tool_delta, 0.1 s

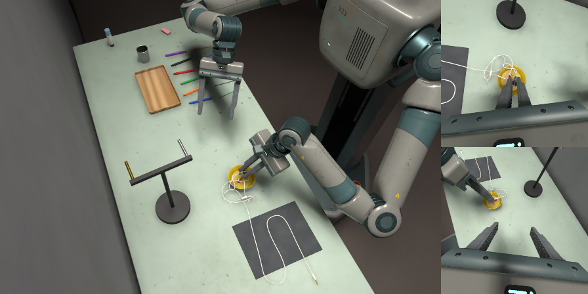R -19 895 696, -13 84 -52, -99 -7 14, 90. L 74 997 537, -45 89 3, -51 -29 81, 13. Camera 1047, 0 85 53, 100 0 0

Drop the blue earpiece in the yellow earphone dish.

R500500500 L500500500500500500487
